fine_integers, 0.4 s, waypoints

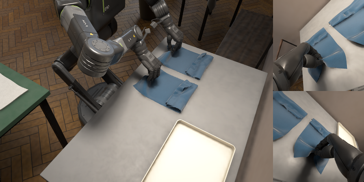R 369 -119 45, 0 -1 -100, 100 -7 0, 0, tips 15 40 125, 21 53 126, 5 50 126, -13 46 122, -28 49 109. L 382 113 45, 0 0 -100, -100 7 0, 0, tips 15 -37 126, 21 -51 126, 4 -49 126, -12 -47 122, -27 -49 109. Base. Camera 640 -800 767, -30 58 -75, 88 48 1
36943,-11881,4479,22914,21408,-32,0,1484,4006,12544,2076,5283,12627,477,5041,12589,-1253,4645,12186,-2805,4899,10937,38165,11293,4470,-21453,22925,42,0,1504,-3655,12589,2110,-5081,12573,382,-4932,12600,-1207,-4679,12196,-2711,-4900,10946,0,0,0

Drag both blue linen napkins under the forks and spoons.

44629,-12440,8811,22901,21409,51,0,1907,7748,10575,1884,3214,11613,474,3984,12024,-1253,4639,12187,-2796,4895,10938,45787,10692,8926,-21407,22889,-103,0,2004,-7655,10589,1910,-3181,11673,482,-3732,12000,-1207,-4672,12197,-2703,-4896,10946,1,15,1
